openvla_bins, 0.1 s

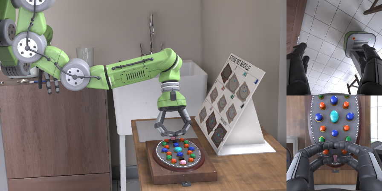R 102 136 1527, 8 98 -19, -100 7 -6, 0, tips 18 -6 132, 18 6 132, -18 12 128, -18 -9 128. L -443 -34 2214, 4 97 23, 48 18 -86, 126, tips 18 74 147, 18 -74 147, -18 -74 147, -18 74 147. Base. Camera 541, -4 -97 -23

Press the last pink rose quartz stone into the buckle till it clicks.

128 125 127 128 128 128 1 128 123 129 128 133 129 128 131 128 128 124 129 128 128 128 128 128 128 255 128 128 128 128 128 128 128 128 128 128 128 128 128 128 128
